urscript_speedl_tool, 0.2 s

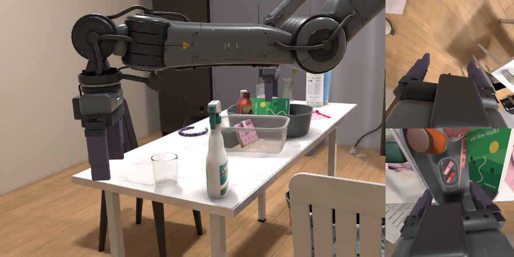R 306 342 1807, 0 100 0, 39 0 92, 94. L -154 237 722, 0 100 0, 6 0 100, 94. Base. Camera 504, -1 25 97, 100 5 0

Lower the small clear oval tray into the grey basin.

halt
